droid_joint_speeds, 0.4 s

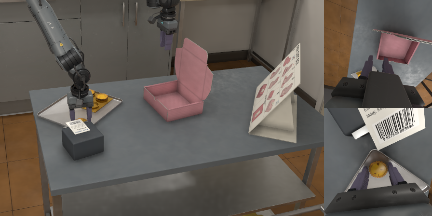R joints -30 44 -24 79 -23 -28 -80, 101 -423 26, 0 0 -100, -69 -73 0, 54. L joints 4 12 -71 105 61 -99 68, 242 5 240, 0 0 -100, 84 -54 0, 30. Torso joints 739. Base. Camera 1051 -1632 1006, -38 77 -51, 88 47 6

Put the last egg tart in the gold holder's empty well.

[0.00, 0.00, 0.00, 0.00, 0.00, 0.00, 0.00, 0.48, 0.00, 0.00, 0.00, 0.00, 0.00, 0.00, 0.00, 0.68, 0.000, 0.000, 0.000, 0.000]
